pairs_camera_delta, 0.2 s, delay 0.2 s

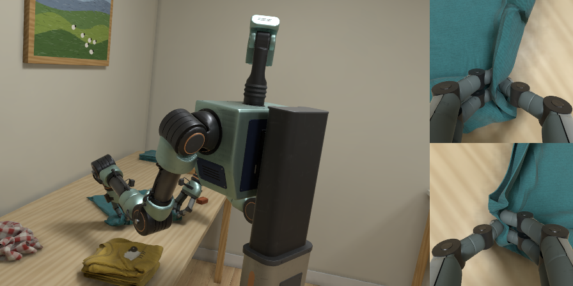R -148 287 1617, -50 85 -16, -64 -24 73, 0, tips 0 -6 144, 12 7 146, -12 8 146. L -334 282 1525, 23 85 48, 63 24 -74, 0, tips 0 5 142, 12 -7 145, -12 -7 145. Base. Camera 646, 12 -97 -19

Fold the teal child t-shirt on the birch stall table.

R: position x=+0 y=+6 z=+1 rotation rx=-0.5 ry=+0.0 rz=-0.3 thumb thumb_x=+0 thumb_y=+7 thumb_z=-3 index index_x=+0 index_y=-8 index_z=-3 middle middle_x=+0 middle_y=-9 middle_z=-4 | L: position x=-1 y=+4 z=+0 rotation rx=-0.3 ry=+0.0 rz=-0.5 thumb thumb_x=+0 thumb_y=-17 thumb_z=-9 index index_x=+0 index_y=+15 index_z=-8 middle middle_x=+0 middle_y=+15 middle_z=-7 | base forward=+0 left=+0 turn_left=+0.0
